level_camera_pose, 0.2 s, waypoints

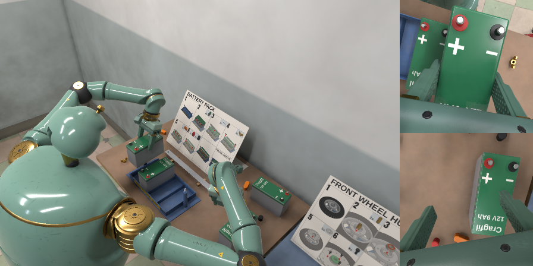R 120 865 659, 18 97 17, 90 -9 -43, 88. L -223 825 953, -25 94 -24, -71 0 71, 65. Base. Camera 1800, 1 62 78, 100 -2 0
R530716415518597517590491457088 L444706488475594476429500571065 B500500500

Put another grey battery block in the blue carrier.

R530716414518597517590491457088 L444706488475594476430500571055
